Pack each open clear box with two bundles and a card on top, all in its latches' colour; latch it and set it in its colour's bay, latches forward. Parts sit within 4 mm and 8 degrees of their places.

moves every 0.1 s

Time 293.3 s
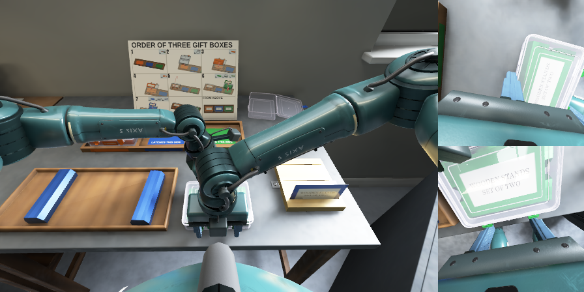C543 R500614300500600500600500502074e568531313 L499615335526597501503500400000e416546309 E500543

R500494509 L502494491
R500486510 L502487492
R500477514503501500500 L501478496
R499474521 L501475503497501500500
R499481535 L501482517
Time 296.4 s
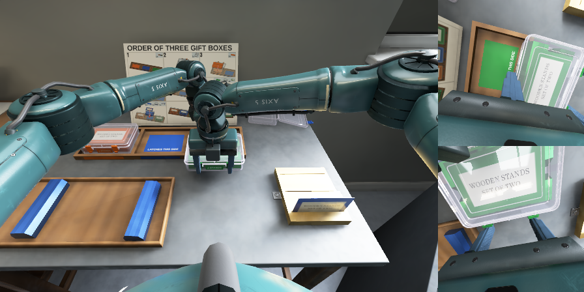C543 R498604339501600500600499500074e565532313 L497605374526597501501501400000e437545313 E500543

B511499500
B511499500
B510499499
B510499499
B510500500
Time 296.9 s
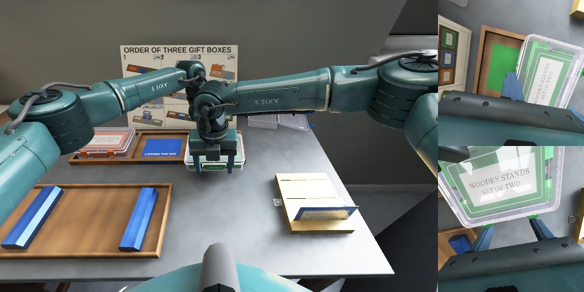C543 R498604339501600500600499500074e565532313 L497605374526597501501501400000e437545313 E500543

B511500500
B510499500
B509499500
B508499500
B508499500
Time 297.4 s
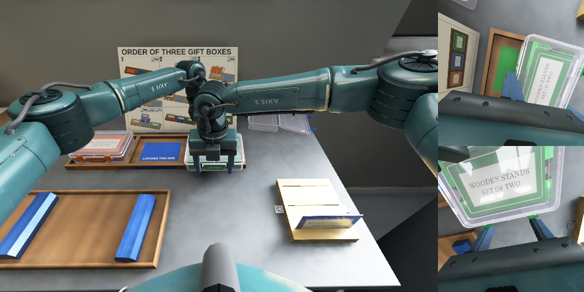C543 R498604339501600500600499500074e565532313 L497605374526597501501501400000e437545313 E500543

B507499500
B506499500
B505500500
B505500500
B504500500
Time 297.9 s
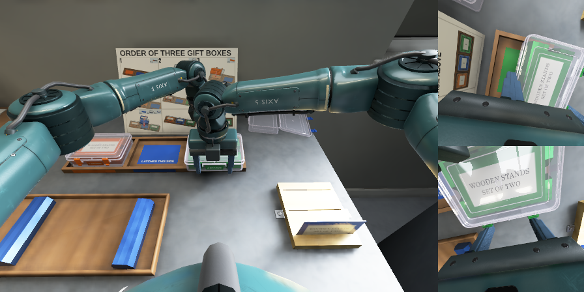C543 R498604339501600500600499500074e566532313 L497605374526597501501501400000e438545313 E500543

hold
B501500500
B503500500
B513499500
B525497500
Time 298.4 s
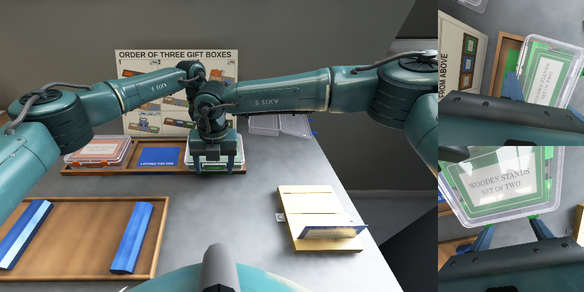C543 R498604339501600501600499500074e565532313 L497605374526596501501501400000e437545313 E500543

B530497500
B522498500
hold
hold
hold
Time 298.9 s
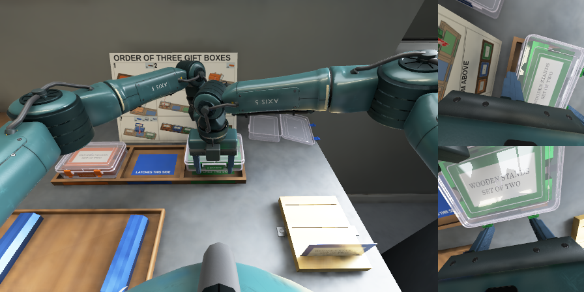C543 R498604339501600500600499500074e566532314 L497605374526597501501501400000e438545314 E500543

hold
hold
hold
R499506512503500500500 L501508493497501499500
R498514514503500499500 L498516495497500498500
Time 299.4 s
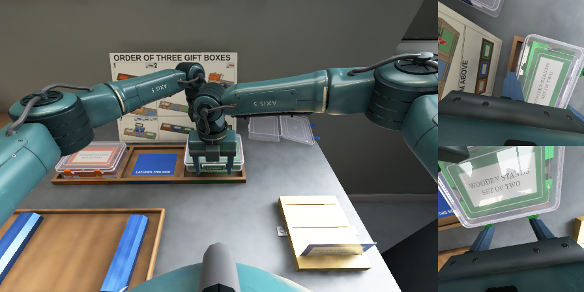C543 R497607339501600501600499501074e565532314 L496607374527596501501501400000e437546313 E500543

R498516513503500499500 L499518494
R500512511 L502515492497501499500
R501508510 L504511491
R501505510 L503508492
hold
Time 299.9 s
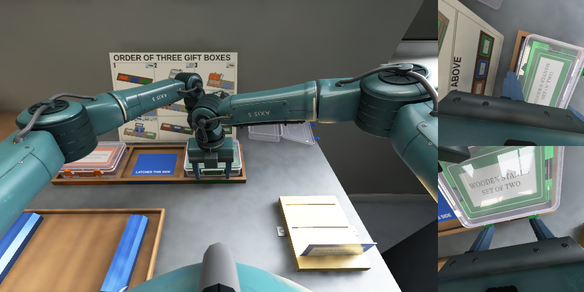C543 R497612340502600501600498501074e563536314 L496613375528596502502501400000e437549313 E500543

L504503491
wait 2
R501501507 L503501493498501499500
R501501505501500500500 L502500495
R500500503 L501500498499501500500
R500500500500500499500 L501499500500500500500
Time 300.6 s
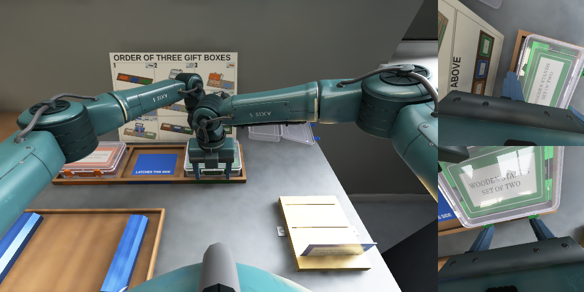C543 R497612340501600501600499501074e563536314 L496613375527596502502501400000e438549313 E500543

R500497496 L501496503
R500492493 L500492505
R500481493500500500500 L500486505
R500469494 L500481503
R500459495 L500471501
